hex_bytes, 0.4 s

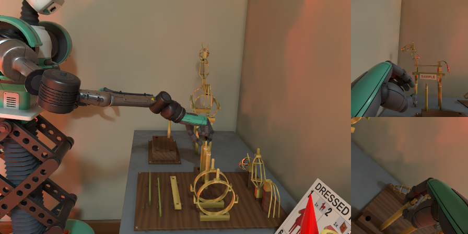R 112 368 1030, 32 94 7, 91 -33 23, 6, tips 15 37 123, 24 59 125, 6 57 125, -10 40 59, -21 40 53. L -291 328 1461, 83 35 -43, -53 73 -43, 13, tips 15 -33 124, 21 -61 125, 4 -61 125, -12 -62 122, -28 -63 109. Base. Camera 524, 1 26 97, 100 -4 0

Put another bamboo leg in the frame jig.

7FF86B6B3800800800FFF8008008008008008008008008007F580B7EE7FB80C7E9800800800800800800DC3800800800800800800800800800800800800800800800800800800
